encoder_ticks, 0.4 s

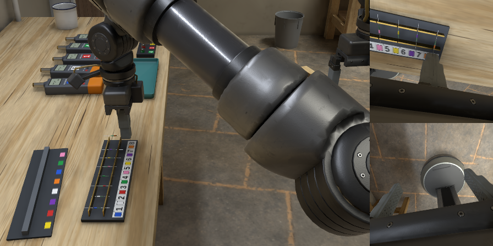R joints 141 -13 -130 97 -30 43 -154, 455 44 1004, 0 0 -100, 0 -100 0, 110. L joints -51 140 18 85 -47 35 30, 547 501 900, -1 -4 -100, 99 -15 0, 0. Torso joints 637. Camera -256 476 1397, 85 -11 -51, -12 -99 0
3656,1902,566,3156,1705,2542,293,110,1472,3639,2255,3009,1510,2444,2384,0,637

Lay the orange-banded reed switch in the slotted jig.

3656,1902,566,3156,1705,2542,293,110,1468,3636,2257,3012,1514,2437,2386,0,637
